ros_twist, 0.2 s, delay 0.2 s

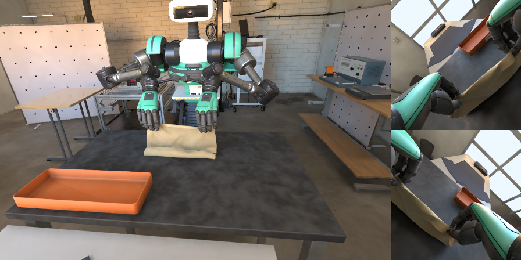R 523 -96 115, -1 0 -100, 99 12 -1, 0, tips 15 38 124, 21 53 125, 4 52 125, -12 47 121, -28 49 109. L 524 89 112, -1 1 -100, -99 15 2, 0, tips 15 -38 124, 21 -52 125, 4 -53 125, -12 -47 122, -28 -49 109. Base. Camera 1232 164 438, -90 -13 -42, -13 99 -4

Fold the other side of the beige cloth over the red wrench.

right_twist: {linear: {x: 0.136, y: -0.003, z: -0.088}, angular: {x: -0.01, y: 0.10, z: 0.03}}
right_gripper: {position: 0.000}
right_thumb: {thumb_x: 0.000, thumb_y: 0.000, thumb_z: 0.000}
right_index: {index_x: 0.000, index_y: 0.000, index_z: 0.000}
right_middle: {middle_x: 0.000, middle_y: 0.000, middle_z: 0.000}
right_ring: {ring_x: 0.000, ring_y: 0.000, ring_z: 0.000}
right_little: {little_x: 0.000, little_y: 0.000, little_z: 0.000}
left_twist: {linear: {x: 0.133, y: -0.005, z: -0.090}, angular: {x: 0.01, y: 0.09, z: -0.01}}
left_gripper: {position: 0.000}
left_thumb: {thumb_x: 0.000, thumb_y: 0.000, thumb_z: 0.000}
left_index: {index_x: 0.000, index_y: 0.000, index_z: 0.000}
left_middle: {middle_x: 0.000, middle_y: 0.000, middle_z: 0.000}
left_ring: {ring_x: 0.000, ring_y: 0.000, ring_z: 0.000}
left_little: {little_x: 0.000, little_y: 0.000, little_z: 0.000}
cmd_vel: {linear: {x: 0.000, y: 0.000}, angular: {z: 0.00}}
